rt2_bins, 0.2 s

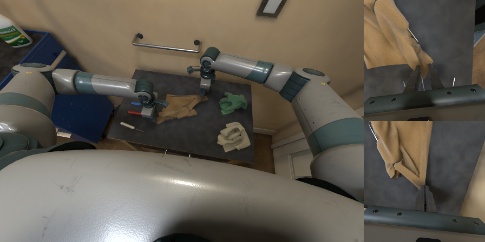R 603 -38 806, 1 0 -100, 100 -2 1, 2. L 423 210 773, 0 0 -100, -100 3 0, 26. Base. Camera 114 10 1471, 41 6 -91, 15 -99 0

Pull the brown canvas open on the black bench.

0 128 128 128 128 128 128 249 128 128 128 128 128 128 204 128 128 128
